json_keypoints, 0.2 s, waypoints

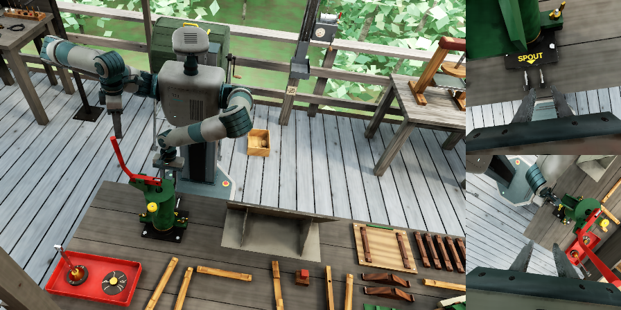R 523 -159 431, 5 -7 -100, 91 42 2, 50. L 465 -14 58, 21 0 -98, 0 -100 0, 40. Base. Camera 1307 310 1206, -69 -4 -72, -14 99 8
{"right": {"points": [516.4, -150.5, 550.8, 491.1, -173.6, 430.6, 554.1, -144.0, 431.8]}, "left": {"points": [439.8, -14.5, 175.4, 464.9, -44.2, 58.0, 464.7, 15.8, 58.1]}, "base": [0.0, 0.0, 0.000]}

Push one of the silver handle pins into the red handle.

{"right": {"points": [498.0, -187.1, 552.9, 472.9, -213.5, 433.3, 533.7, -179.6, 433.4]}, "left": {"points": [439.0, -14.1, 175.8, 464.0, -43.8, 58.3, 463.8, 16.2, 58.4]}, "base": [0.0, 0.1, 0.000]}
